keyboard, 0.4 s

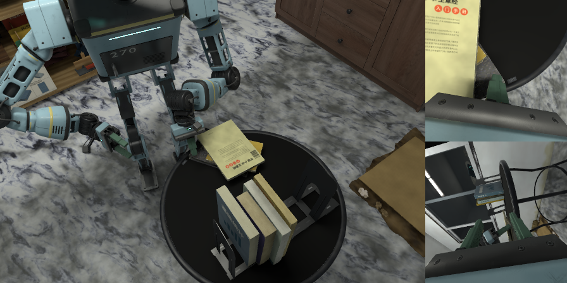R -346 1035 752, 80 0 -60, -1 100 -1, 59. L -103 1065 759, 16 90 -40, -93 0 -37, 0. Base. Camera 1100, -2 80 60, 100 3 0

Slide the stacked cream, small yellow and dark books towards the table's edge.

L> a7 r35 s12 k1 z40
